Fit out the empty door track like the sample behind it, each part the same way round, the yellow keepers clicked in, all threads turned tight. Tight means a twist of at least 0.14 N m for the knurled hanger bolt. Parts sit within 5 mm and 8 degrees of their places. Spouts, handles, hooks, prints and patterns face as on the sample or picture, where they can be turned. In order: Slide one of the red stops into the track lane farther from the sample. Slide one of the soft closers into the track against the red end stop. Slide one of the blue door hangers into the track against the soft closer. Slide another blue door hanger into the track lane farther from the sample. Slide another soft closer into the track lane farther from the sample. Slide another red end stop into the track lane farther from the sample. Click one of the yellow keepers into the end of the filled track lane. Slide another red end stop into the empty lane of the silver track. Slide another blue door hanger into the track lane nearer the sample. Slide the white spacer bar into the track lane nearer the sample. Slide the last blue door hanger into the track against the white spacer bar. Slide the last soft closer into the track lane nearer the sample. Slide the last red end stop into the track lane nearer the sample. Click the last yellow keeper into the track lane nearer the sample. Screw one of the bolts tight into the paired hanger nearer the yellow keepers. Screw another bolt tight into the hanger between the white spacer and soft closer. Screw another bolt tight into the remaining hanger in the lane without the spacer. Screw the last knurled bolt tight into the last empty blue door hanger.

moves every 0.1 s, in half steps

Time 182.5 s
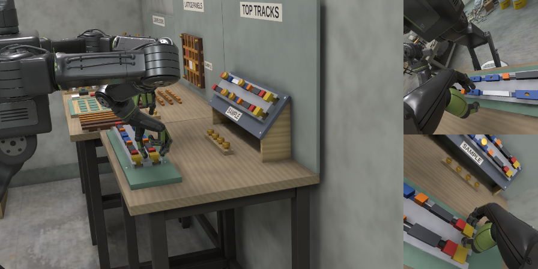C517 R458619614502600501596497529035t515522625i524572625m507572626r490540566l479539560e474546547 L447603669499600500566501575030t515476624i524431625m506430625r490460566l479461560e399549712

hold
Rt500505500i500495500m500494500
Rt500505500i500495500m500499500
Rt500502500i500495500
Rt500505498i500498499m499496498
Rt501512496i499495498m499492497r500501498l501501498
Rt501520494i498491497m499489496r500500497
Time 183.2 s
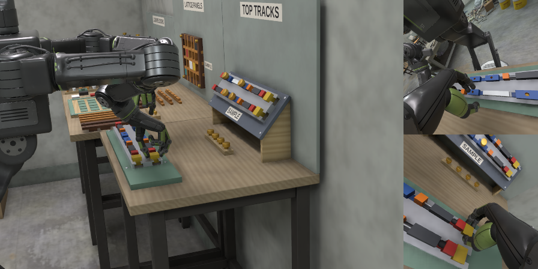C517 R458619614503600501596497529023t515528624i524566625m506566625r490540565l479539559e474546547 L447603669499600500566501575030t515476624i524431625m506430625r490460566l479461560e399549712

Rt501520494i498490497m500489496r500500497l501500497
Rr500500497l501500497
R499496496r500500497
Rr500500497l500500498
Rr500500497l500500498
